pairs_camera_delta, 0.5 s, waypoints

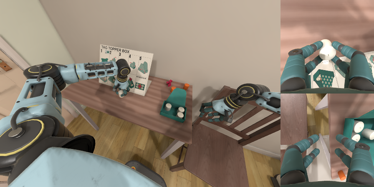R 372 122 528, -24 57 79, -89 -46 7, 36, tips 19 -26 131, 19 26 131, -19 26 131, -19 -26 131. L -136 -8 663, -20 58 79, -89 -45 10, 18, tips 19 17 130, 19 -17 130, -19 -17 130, -19 16 130. Base. Head 27 48. Camera 566, 0 -67 -75

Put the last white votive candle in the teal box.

R: position x=+1 y=+0 z=+0 rotation rx=+0.0 ry=+0.0 rz=+0.0 grip=-1 thumb thumb_x=+0 thumb_y=+0 thumb_z=+0 index index_x=+0 index_y=+0 index_z=+0 middle middle_x=+0 middle_y=+0 middle_z=+0 ring ring_x=+0 ring_y=+0 ring_z=+0 | L: position x=+120 y=+19 z=-51 rotation rx=-0.1 ry=-0.2 rz=+0.2 grip=-15 thumb thumb_x=+0 thumb_y=-5 thumb_z=-1 index index_x=+0 index_y=+9 index_z=-3 middle middle_x=+0 middle_y=+10 middle_z=-3 ring ring_x=+0 ring_y=-9 ring_z=-3
